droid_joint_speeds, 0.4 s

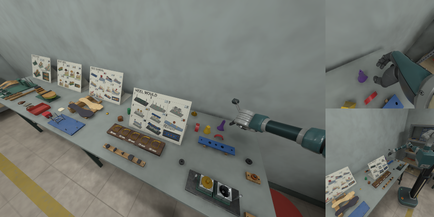R joints 95 74 -119 94 -140 61 -46, 563 -503 133, 43 6 -90, 13 -99 0, 32, tips 15 23 124, 24 70 126, 6 69 125, -10 40 66, -21 39 60. Torso joints 736. Base. Camera 137 -13 666, 75 -5 -66, -7 -100 0

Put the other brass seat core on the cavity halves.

[0.00, 0.00, 0.00, 0.00, 0.00, 0.00, 0.00, 0.67, 0.000, 0.000, 0.000, 0.000, 0.000, 0.000, 0.000, 0.000, 0.000, 0.000, 0.000, 0.000, 0.000, 0.000, 0.000, 0.000, -0.003, -0.031, 0.027]
